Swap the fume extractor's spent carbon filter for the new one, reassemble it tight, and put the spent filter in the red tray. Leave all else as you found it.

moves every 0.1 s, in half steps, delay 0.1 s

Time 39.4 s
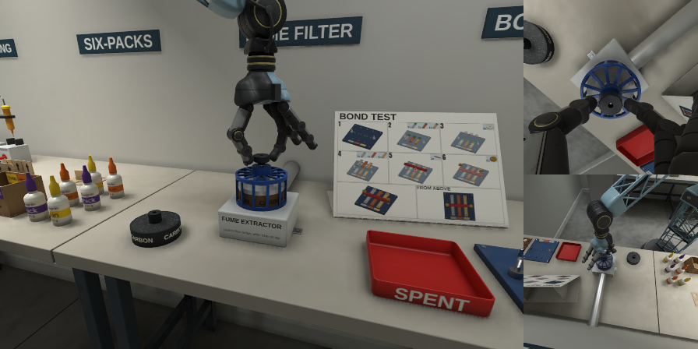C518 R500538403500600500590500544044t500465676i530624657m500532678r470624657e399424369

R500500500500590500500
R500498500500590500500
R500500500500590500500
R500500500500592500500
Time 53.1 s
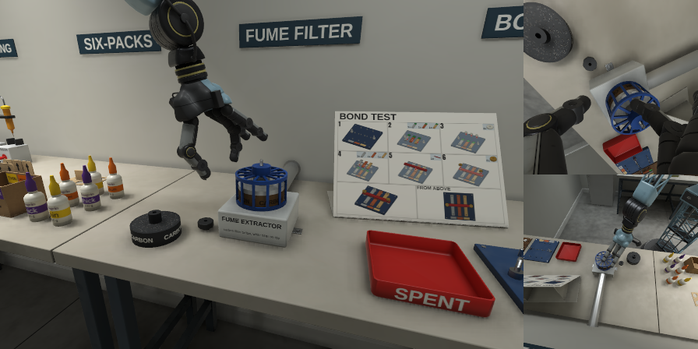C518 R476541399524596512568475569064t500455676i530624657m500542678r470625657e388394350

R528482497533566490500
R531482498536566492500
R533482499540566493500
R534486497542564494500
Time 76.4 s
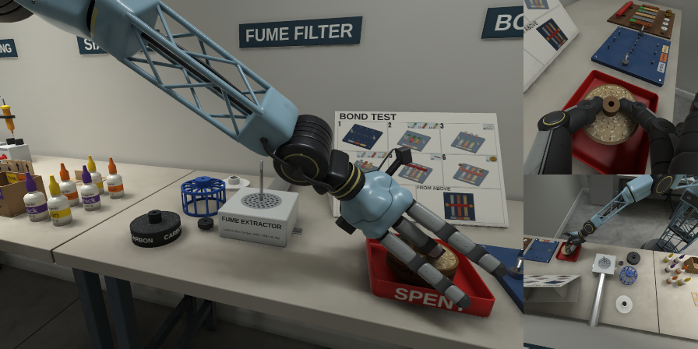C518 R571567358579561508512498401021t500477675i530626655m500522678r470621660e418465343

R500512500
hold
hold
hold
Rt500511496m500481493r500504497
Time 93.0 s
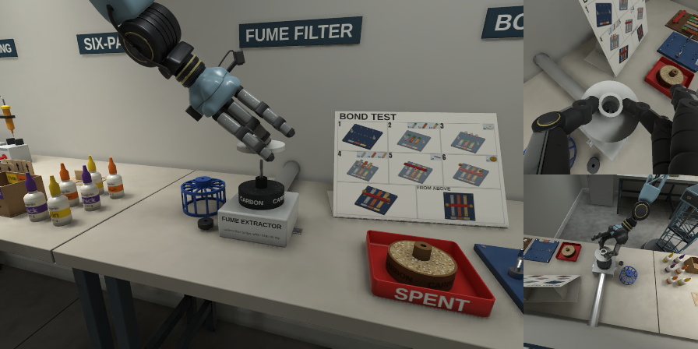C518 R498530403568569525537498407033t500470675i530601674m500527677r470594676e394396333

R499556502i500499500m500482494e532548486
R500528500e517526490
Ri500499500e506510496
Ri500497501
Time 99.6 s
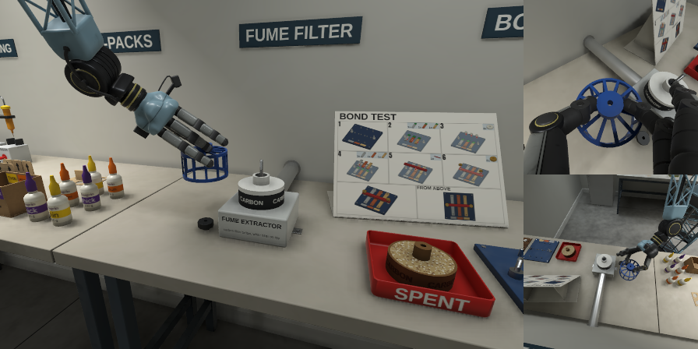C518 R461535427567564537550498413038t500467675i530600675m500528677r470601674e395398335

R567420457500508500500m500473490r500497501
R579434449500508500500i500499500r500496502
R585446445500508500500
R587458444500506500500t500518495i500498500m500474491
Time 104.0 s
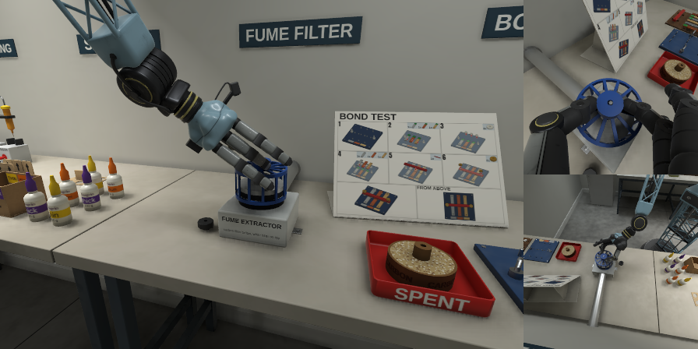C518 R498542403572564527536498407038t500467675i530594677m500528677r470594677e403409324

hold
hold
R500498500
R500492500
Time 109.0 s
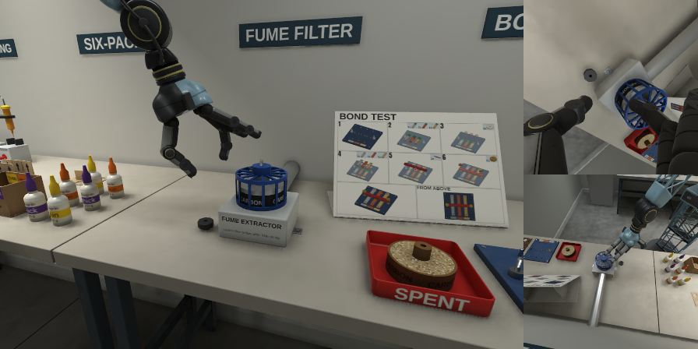C518 R468542400528595512577470556059t500458676i530621660m500540678r470625657e376390367

R492580503476426516500
R497584501479426517500i500503497
R500584500484426517500
R502576501488432517500
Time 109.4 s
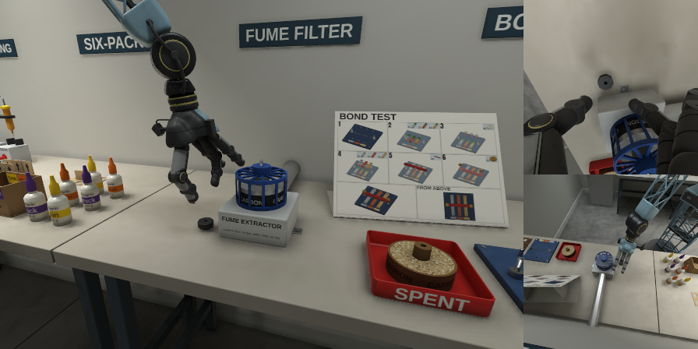C518 R466558400512599505538491592059t500458676i530620661m500540678r470625657e388403366

R500556500492446514500i500503497
R502534501496464509500
R500514500498484504500i500503497
Ri500503497
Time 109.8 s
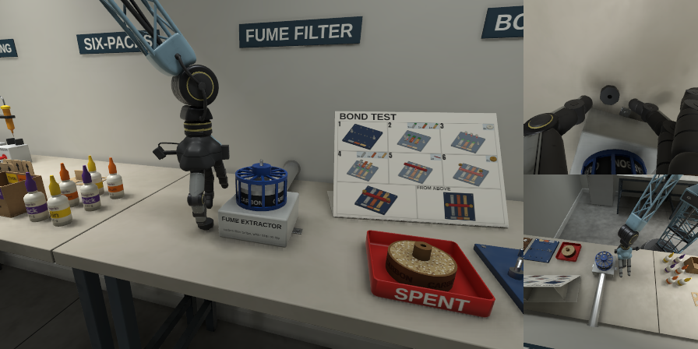C518 R466571400500600500498500600059t500458676i530618663m500540678r470625657e398416362

Ri500503497
Ri500504496
R501506498t500502500i500509492m500498500
R501518498t500506500i500509492m500494500
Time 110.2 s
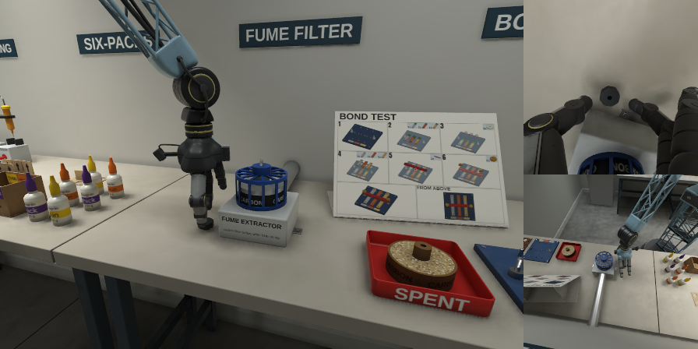C518 R466571400500600500497500600059t500458676i530615665m500540678r470625657e398416362

R499528497t500509500m500491500
R499532497t500512500m500489500
R498526499t500512500m500489500
R500516500t500502500m500497500
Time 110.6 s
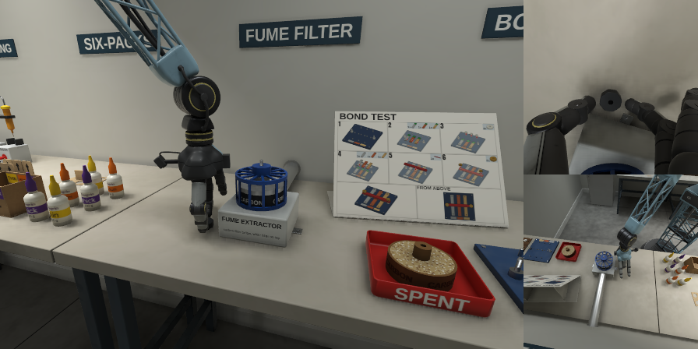C518 R466576400500600500497500600045t500465676i530620662m500532678r470625657e400419363

R500504500t500509498i500503498m500486496r500496503
Rt500517494i500499501m500474490r500493506
Rt500525491i500495504m500464484r500493506
Ri500492507m500467485r500492506
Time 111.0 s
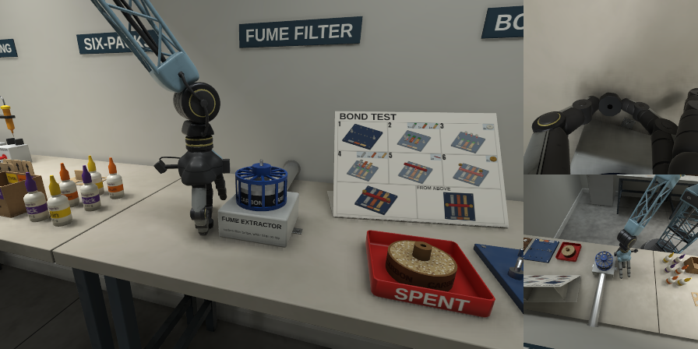C518 R466578399500600500497500600031t500471675i530621661m500525677r470621660e400421363

R500490500i500491507m500467486r500492506
R500472500t500522492i500493505m500468487r500492506
R502446501t500521492m500469487r500492505
R502420501t500520493i500497502m500470488r500492505
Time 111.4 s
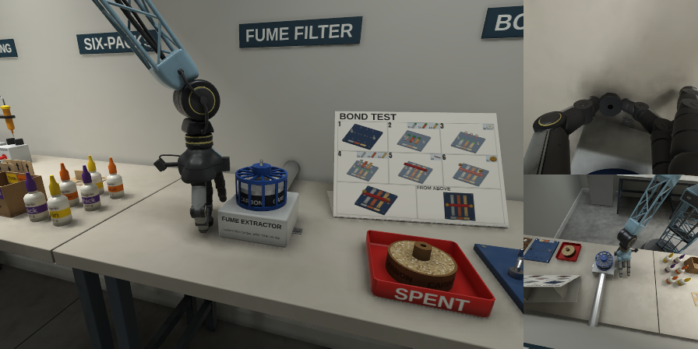C518 R466576400500600500497500600029t500472675i530611668m500524677r470612667e400419362

R504400500i500497502r500492505e467438490
R511392500t500519493i500497502m500471488r500492505
R521396502499496502500m500472489
R533408504499486502500t500518494r500496502
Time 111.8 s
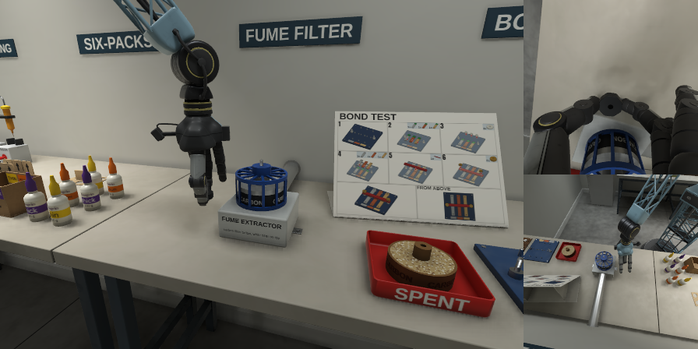C518 R467557400500600501497499600029t500472675i530607671m500525677r470603673e394407360

R540426502499470502500
R538448503500446500500
R533466504500426500500r500499500
R533476504498418499500
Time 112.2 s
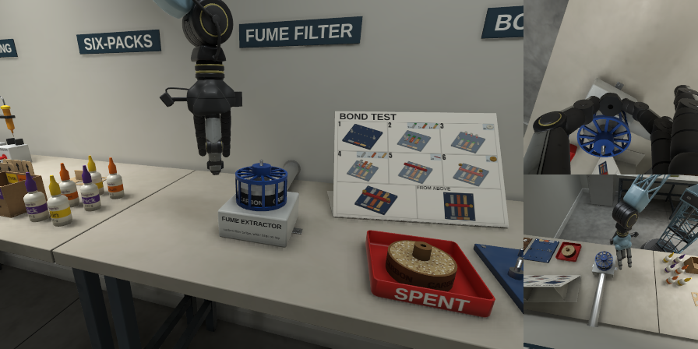C518 R474541400500600500475500597029t500472675i530607671m500525677r470599675e393403355

R538478503500418500500m500473489r500498501
R546480505501418498500r500497501
R555482504501418498500
R562482507500418500500
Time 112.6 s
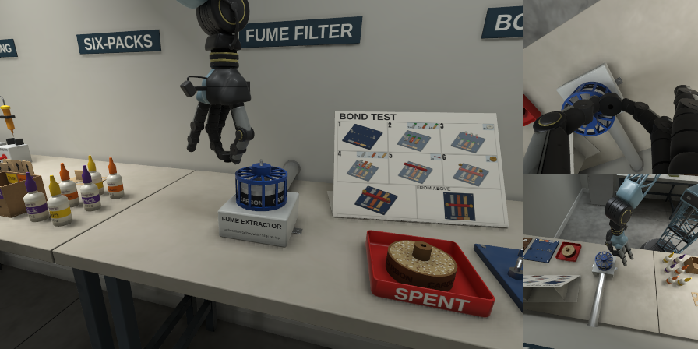C518 R482536401500600500425500566029t500472675i530607671m500525677r470597675e398408348

R562486507500418500500
R557492505501418498500
R542496503501420498500
R529502504501424498500
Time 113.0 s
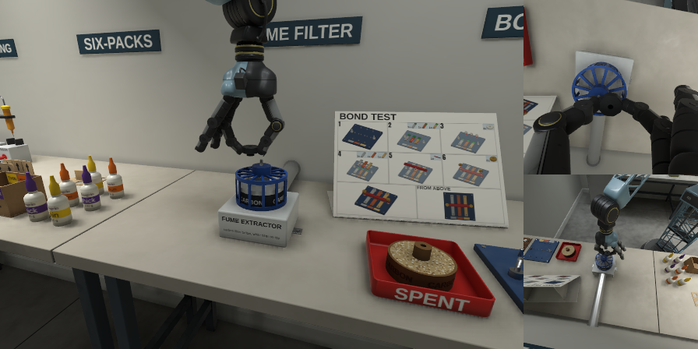C518 R495533402499600500401499511029t500472675i530606671m500525677r470595676e406419345

R521506502501432498500
R511508500501446498500
R504504500501464498500
R499502502501482498500
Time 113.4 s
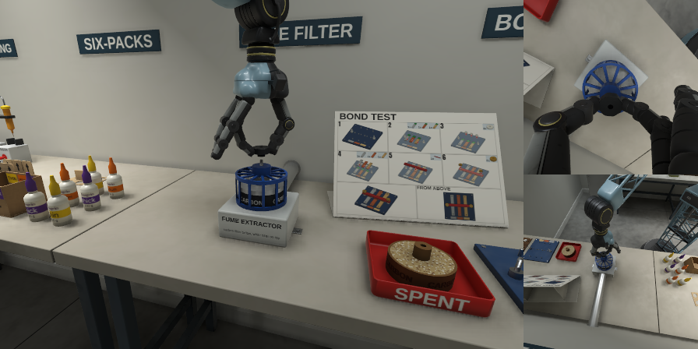C518 R500534403499600500407500463029t500472675i530606671m500525677r470595676e409426343

hold
hold
R501504498500502500500
R502508496
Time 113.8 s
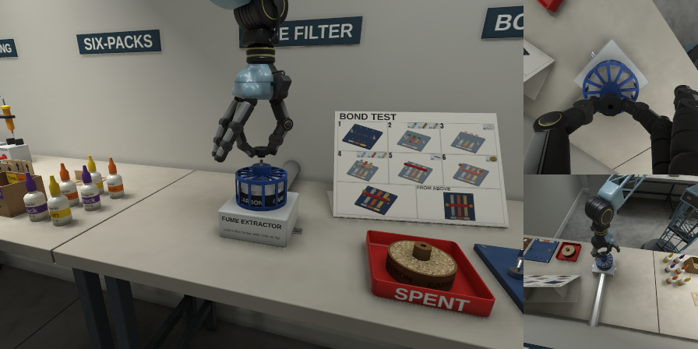C518 R500534403500600501411500455029t500472675i530606671m500525677r470595676e409426342

R502512496
R501510498
R498508499
hold
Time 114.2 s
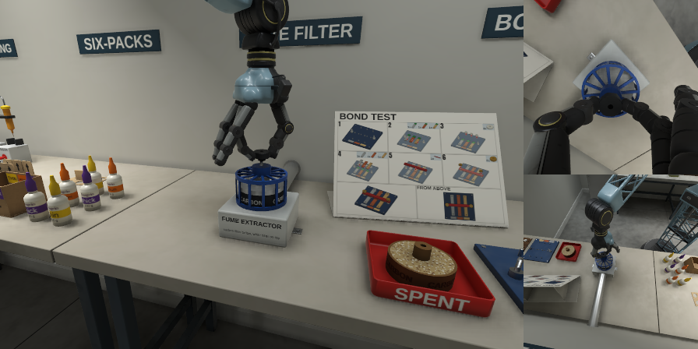C518 R500536403500600501410500456029t500472675i530606671m500525677r470595676e410427342

R501500498
hold
hold
R500506500
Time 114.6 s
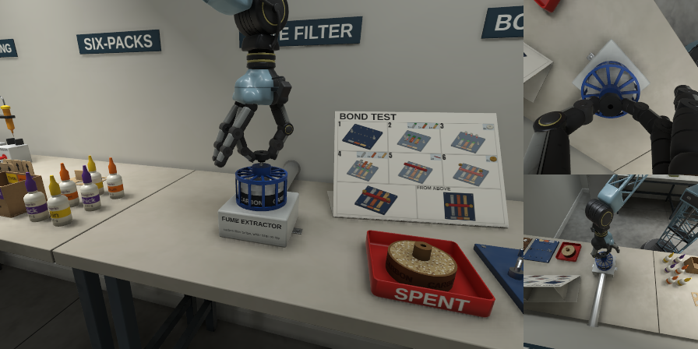C518 R500537403500600501410500456029t500472675i530606671m500525677r470595676e410427342

R500510500500506500500
R500510500499538502500
R500504500499572502500
R499500497498590499500
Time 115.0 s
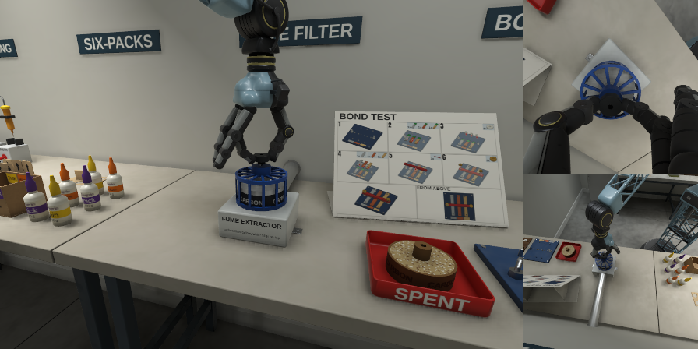C518 R500538403500600500406500466029t500472675i530606671m500525677r470595676e410428343

R499500497498592499500
R501500498500592500500
R500500500500594500500
R500500500500594500500
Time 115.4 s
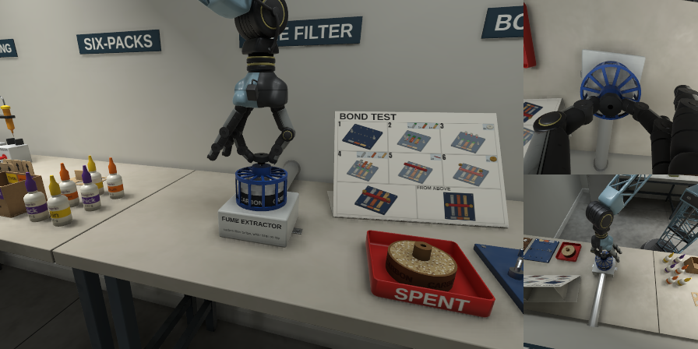C518 R500538403500600500405500530029t500472675i530606671m500525677r470595676e408426348

R500500500500594500500
R498500499500592500500
R500500500500592500500
R500500500500592500500
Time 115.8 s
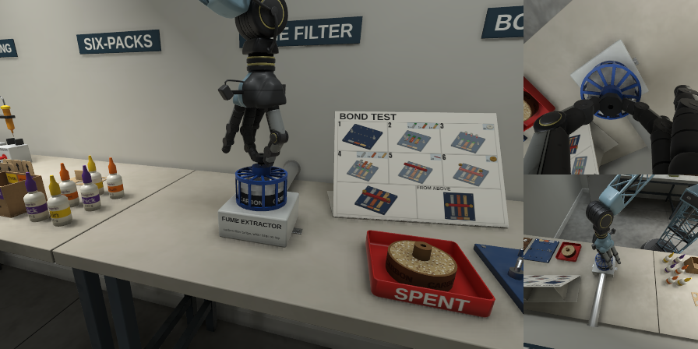C518 R500538403500600500445500584029t500473675i530606671m500525677r470595676e406424353

R500500500500592500500
R500500500500592500500t500517494m500474490
R500500500500594500500
R500502500500594500500
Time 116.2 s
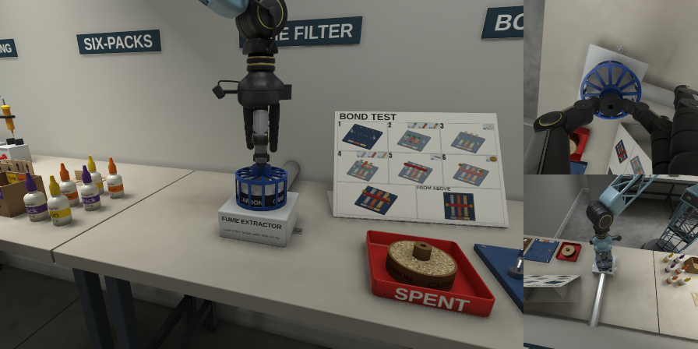C518 R500538403500600500509500600029t500473675i530606671m500525677r470595676e404423358

R500502500500592500500
R500500500500592500500
R502502501500592500500
R502502501500592500500
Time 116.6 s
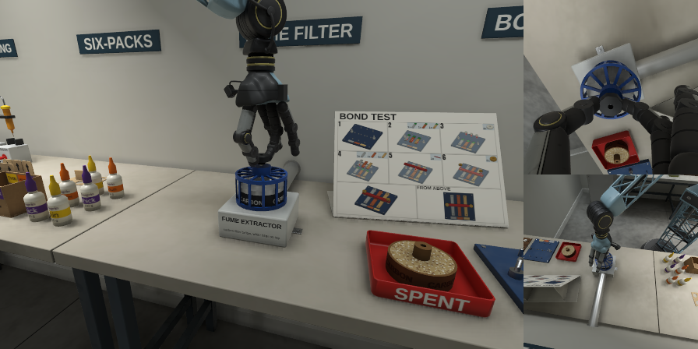C518 R500538403500600500570500572029t500473675i530606671m500525677r470595676e401423363

R502502501502592501500
R502502501502592501500
R502502501500594500500
R502502501500594500500
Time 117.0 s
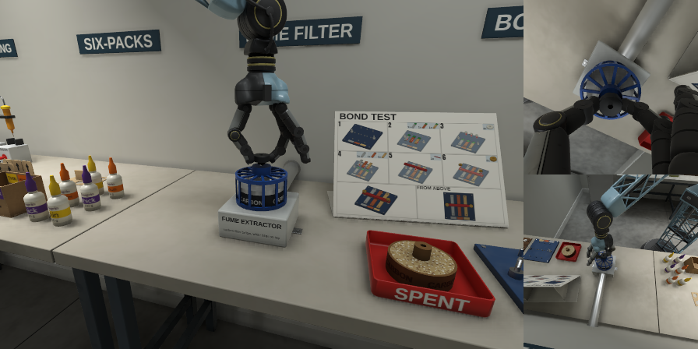C518 R500538403500600500599500512029t500472675i530606671m500525677r470595676e400424368

R502502501500592500500
R503502499500592500500e489510530
R503502499500592500500
R502502501500592500500
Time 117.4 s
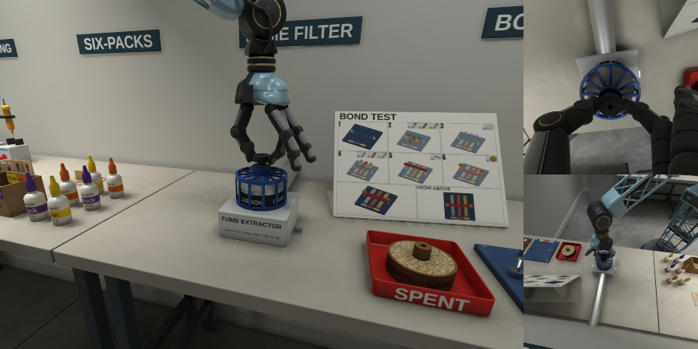C518 R500538403500600500585500447029t500472675i530606671m500524677r470595676e397425373

R503502499500592500500
R503502499500592500500
R503502499500592500500
R503502499500594500500
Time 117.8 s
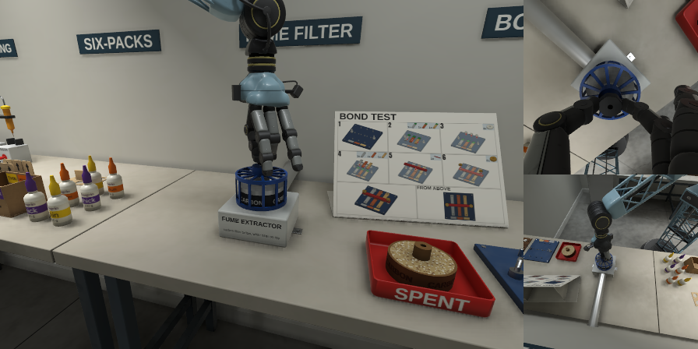C518 R500538402500600500533500406029t500472675i530606671m500525677r470595676e395427378

R503502499500594500500
R501502498500592500500
R501502498500590500500
R501502498500590500500
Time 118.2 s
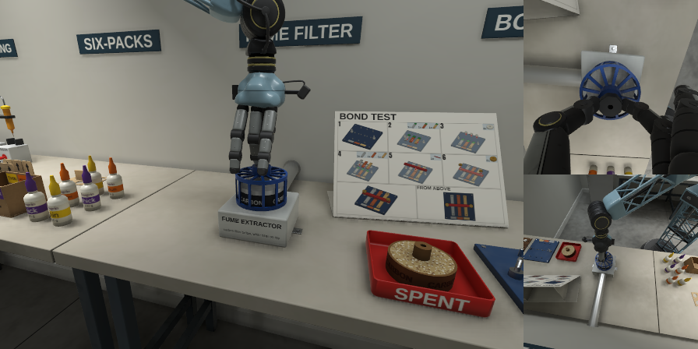C518 R500538402500600500467499406029t500472675i530606671m500525677r470595676e394429382

R501502498500590500500
R501504498500590500500
R501504498500590500500e490522528
R501504498500572500500e488528534
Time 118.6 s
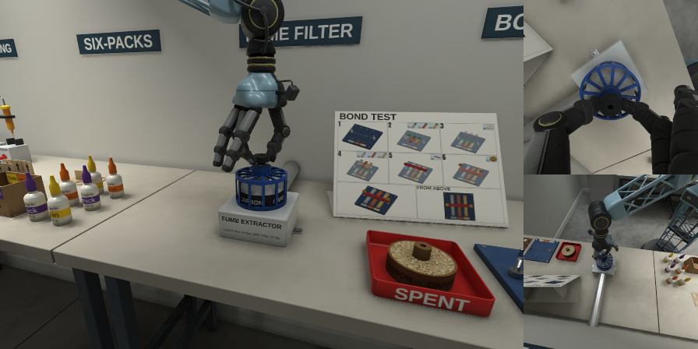C518 R500538402500600500416499446029t500472675i530606671m500525677r470595676e392431386

R501504498500538500500
hold
hold
R501504498498496499500t500514495m500478492
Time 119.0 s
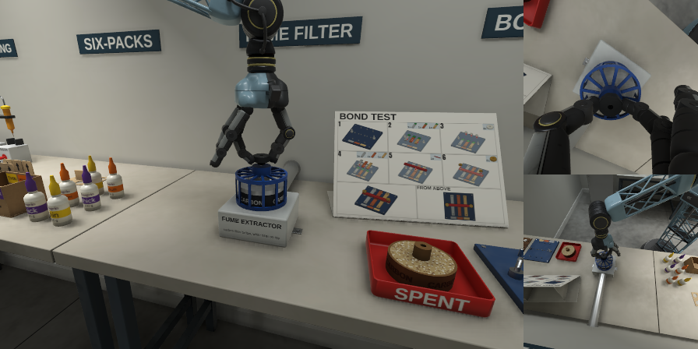C518 R500538402500600500403500477029t500472675i530606671m500525677r470595676e391435390

R501504498498494499500t500505499m500491498
Rt500499500m500500501
R501504498500492500500m500501500
R501502498500462500500t500499500
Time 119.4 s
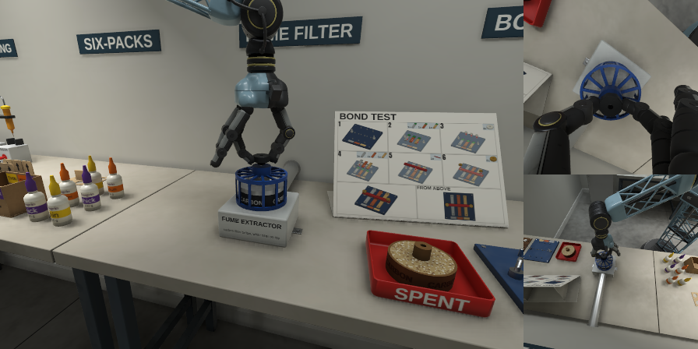C518 R500538402500600499403500475031t500472675i530606671m500526677r470595676e390435391

R501502498500430500500t500499500m500500499
R500500500500414500500t500497500m500501500
R500498500500410500500t500496500m500503500
R500496500500408500500t500496500
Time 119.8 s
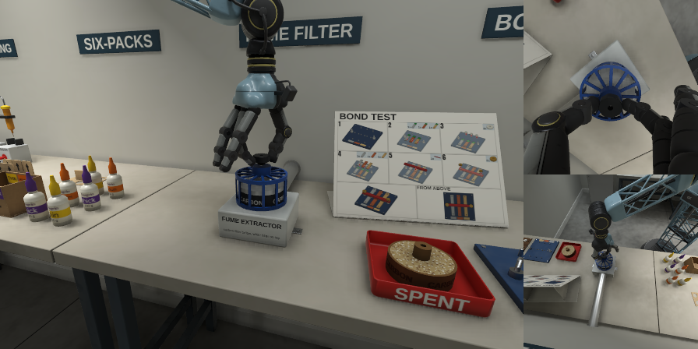C518 R500538402500600499421499438035t500470675i530606671m500528677r470595676e391433388

R500496500500408500500e505488485
R498498499500408500500i500508494m500502500r500513493
R500500500500408500500i500513490r500520489
R500498500500410500500i500514489r500522486
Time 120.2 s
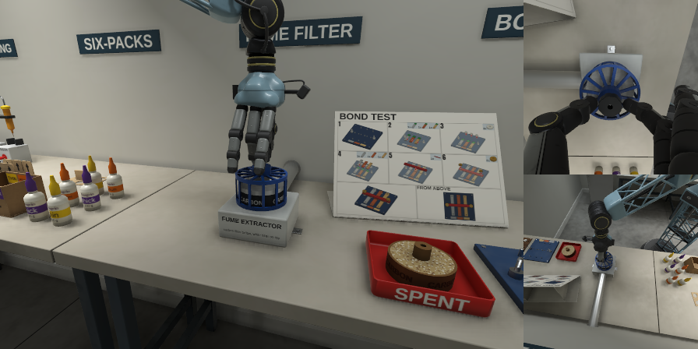C518 R500538402500600499477499403042t500466675i530607671m500531678r470597675e393430385

R500500500500410500500i500511491m500501500r500517488
R500500500500408500500i500507494r500511491
R498500499500408500500r500507494
R498498499500410500500i500503498r500504497
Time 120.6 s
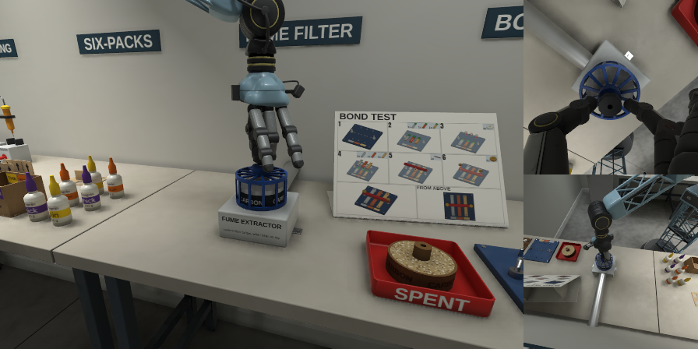C518 R500538402500600499542499409043t500466675i530622659m500532678r470620661e394427380

R500498500500410500500
R500500500500410500500r500501499
R501500498500410500500e508494482
R498498499500408500500
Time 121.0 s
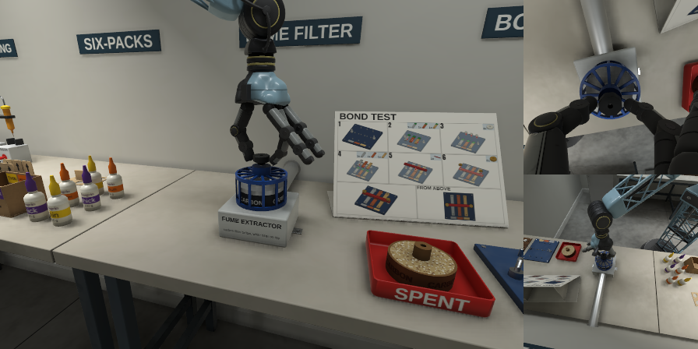C518 R500538402500600499589500455043t500466675i530625657m500532678r470624657e396425375

R500498500500408500500
R501500498500410500500
R500500500500410500500
R500500500500410500500
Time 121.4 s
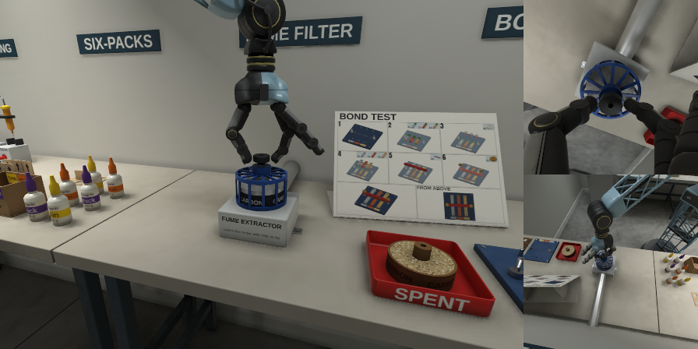C518 R500538402500600500598500520043t500466675i530625657m500532678r470624657e398424371

R500498500500408500500
R501500498500408500500
R498500499500408500500
R498500499500406500500
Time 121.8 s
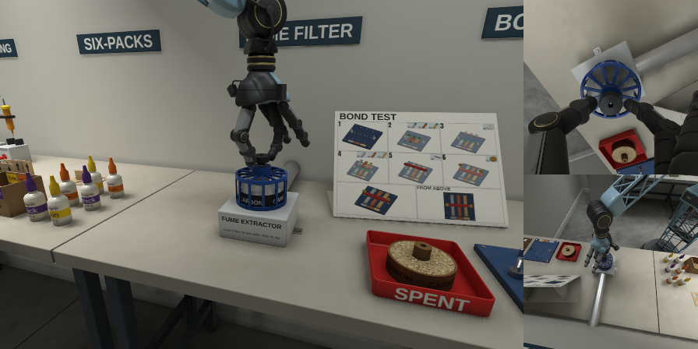C518 R500538403500600500564500577043t500466675i530625657m500532678r470624657e400423365

R500500500500404500500
R500500500498406499500
R500500500498408499500
R500498500500408500500
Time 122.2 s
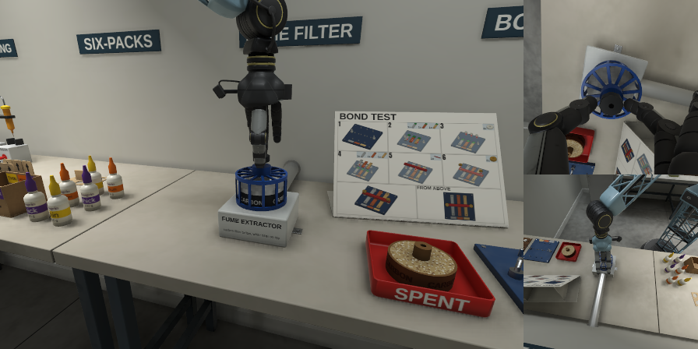C518 R500538403500600500501500600043t500466675i530625657m500532678r470624657e403423360

R500500500500408500500
R501500498500410500500
R497500501500410500500
R500500500500408500500e507504483
